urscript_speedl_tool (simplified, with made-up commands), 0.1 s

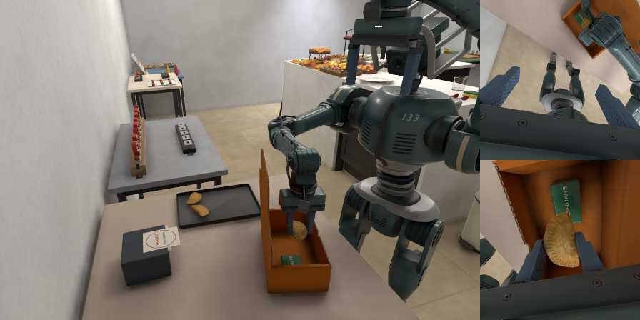R 148 534 657, 0 100 1, -100 0 -7, 43. L 274 133 614, 0 100 0, -58 0 82, 110. Base. Camera 657, -1 44 90, 100 3 0

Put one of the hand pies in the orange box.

right: speedl(in_tool([0.078, 0.023, 0.021, 0.00, -0.02, 0.17]), a=5)
right: rq_move(157)
left: speedl(in_tool([0.000, 0.000, 0.000, 0.00, 0.00, 0.00]), a=5)
left: rq_move(0)
set_base([0.000, 0.000, 0.00])
